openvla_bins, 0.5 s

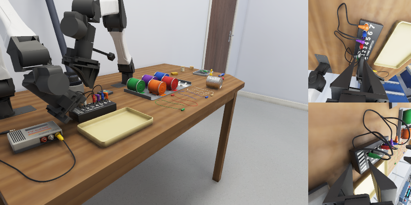R -273 33 670, 40 56 73, 53 -79 32, 46. L -232 -65 705, -22 96 17, 75 28 -61, 24. Camera 314, 3 -93 -36

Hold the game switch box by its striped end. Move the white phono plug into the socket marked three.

130 130 131 128 127 127 128 119 165 132 129 130 125 80
